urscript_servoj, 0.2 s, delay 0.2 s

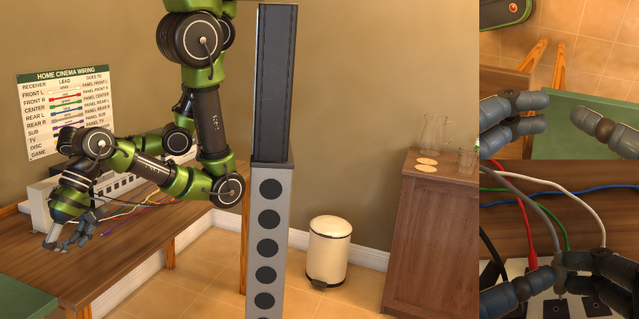R joints -18 15 83 -34 -111 -61, 544 -133 105, 13 5 -99, 30 95 8, 5, tips 0 -11 128, 12 11 130, -12 11 130. L joints 35 -19 142 -18 -87 -144, 313 404 243, 12 -6 -99, 30 96 -2, 18, tips 0 18 129, 12 -17 131, -12 -17 131. Torso joints 737. Base. Camera -89 1141 726, 5 -94 -33, -100 -7 3
servoj([-0.3087, 0.2552, 1.4470, -0.5950, -1.9410, -1.0654]) # right
rq_move(246) # right
set_thumb([0.000, -0.011, 0.128]) # right
set_index([0.012, 0.011, 0.130]) # right
set_middle([-0.012, 0.011, 0.130]) # right
servoj([0.6096, -0.3243, 2.4709, -0.3115, -1.5239, -2.5182]) # left
rq_move(220) # left
set_thumb([0.000, 0.018, 0.129]) # left
set_index([0.012, -0.017, 0.131]) # left
set_middle([-0.012, -0.017, 0.131]) # left
set_torso([0.737])
set_base([0.000, 0.000, 0.0000])

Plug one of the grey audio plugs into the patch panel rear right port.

servoj([-0.2948, 0.2767, 1.4010, -0.5906, -1.9190, -1.0524]) # right
rq_move(255) # right
set_thumb([0.000, -0.001, 0.122]) # right
set_index([0.012, -0.001, 0.123]) # right
set_middle([-0.012, 0.001, 0.124]) # right
rq_move(219) # left
set_base([0.000, 0.000, -0.0001])
